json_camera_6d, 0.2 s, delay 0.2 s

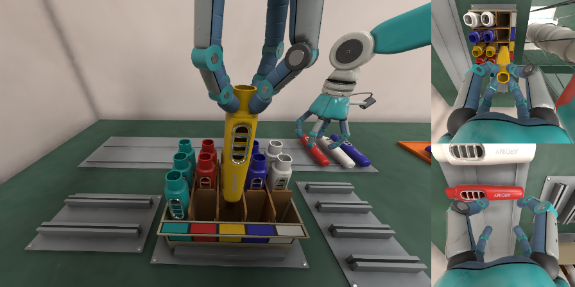R 281 -11 434, -1 83 55, -72 38 -58, 64, tips 0 -39 123, 39 0 123, 0 39 123, -39 0 123. L 24 -45 142, 1 82 57, 69 41 -60, 16, tips 0 16 123, 16 0 123, 0 -14 124, -14 0 123. Base. Head 0 34. Camera 305, 0 -83 -56
{"right": {"position": [0.281, -0.011, 0.434], "rotation": [0.691, 0.401, -0.601, -0.722, 0.378, -0.579], "gripper": 0.064, "thumb": [0.000, -0.039, 0.123], "index": [0.039, 0.000, 0.123], "middle": [0.000, 0.039, 0.123], "ring": [-0.039, 0.000, 0.123]}, "left": {"position": [0.024, -0.045, 0.142], "rotation": [0.724, -0.397, 0.564, 0.689, 0.409, -0.598], "gripper": 0.016, "thumb": [0.000, 0.016, 0.123], "index": [0.016, 0.000, 0.123], "middle": [0.000, -0.014, 0.124], "ring": [-0.014, 0.000, 0.123]}, "base": [0.000, 0.000, 0.000], "head": [0.001, 0.590]}

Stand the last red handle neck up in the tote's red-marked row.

{"right": {"position": [0.298, 0.004, 0.443], "rotation": [0.691, 0.402, -0.600, -0.722, 0.379, -0.578], "gripper": 0.055, "thumb": [0.000, -0.035, 0.123], "index": [0.034, 0.000, 0.123], "middle": [0.000, 0.034, 0.123], "ring": [-0.034, 0.000, 0.123]}, "left": {"position": [0.024, -0.022, 0.158], "rotation": [0.724, -0.407, 0.557, 0.690, 0.408, -0.598], "gripper": 0.001, "thumb": [0.000, 0.003, 0.117], "index": [-0.002, 0.001, 0.113], "middle": [0.002, 0.004, 0.115], "ring": [0.002, 0.001, 0.113]}, "base": [0.000, 0.000, 0.000], "head": [0.001, 0.590]}
